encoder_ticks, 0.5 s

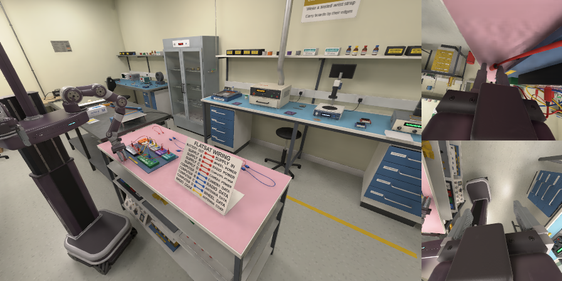R joints 19 -15 36 114 0 45 -19, 309 -272 425, 0 0 -100, 0 -100 0, 94. L joints 68 91 27 97 -63 -53 134, 260 260 19, 64 -32 -70, 44 90 -1, 23. Torso joints 962. Base. Camera 1312 -574 773, -32 82 -47, 94 34 -3
2262,1877,2454,3349,2048,2561,1834,94,2818,3083,2358,3156,1334,1446,3572,23,962,0,0,2048

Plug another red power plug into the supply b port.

2261,1877,2454,3349,2048,2561,1835,94,2823,3078,2332,3151,1260,1500,3594,23,962,0,0,2048
